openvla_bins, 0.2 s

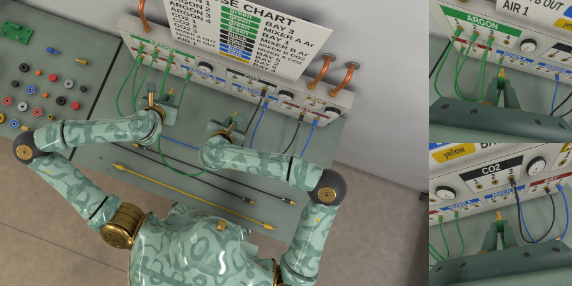R 55 -67 1027, 25 -46 85, 92 38 -7, 15. L -146 -140 1022, 19 -48 85, 95 29 -5, 15. Base. Camera 2072, 0 -16 -99

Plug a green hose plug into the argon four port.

123 117 156 128 126 120 0 131 117 135 128 129 135 0 128 128 128
